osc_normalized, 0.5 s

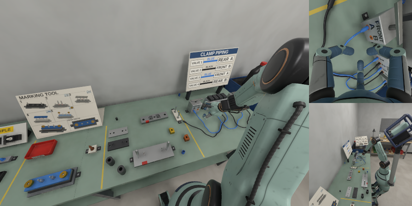R 415 -291 100, 50 3 -87, 52 -81 27, 34, tips 0 -25 133, 21 12 133, -22 13 133. Base. Head -15 45. Camera 49 189 673, 68 -18 -71, -26 -97 0

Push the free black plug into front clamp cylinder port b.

[-0.061, 0.641, -0.237, 0.018, -0.099, 0.365, 0.52, 0.000, 0.000, 0.000, 0.000, 0.000, 0.000, 0.000, 0.000, 0.000, 0.000, 0.000, 0.000, 0.000, 0.000]
